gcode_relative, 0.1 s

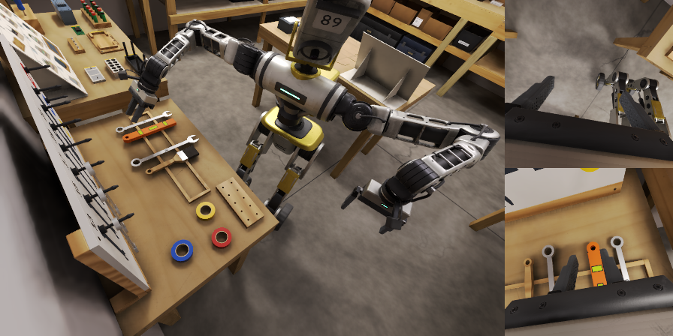R 408 -476 127, 60 -16 -79, -26 -97 0, 38. L 286 392 212, 0 0 -100, 0 -100 0, 110. Base. Camera 752 215 760, -56 -25 -79, -57 81 16

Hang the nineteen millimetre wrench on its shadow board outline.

T1 G91 G1 X-14.7 Y-16.5 Z-9.4 A0.7 B3.8 C0.0 S37.7
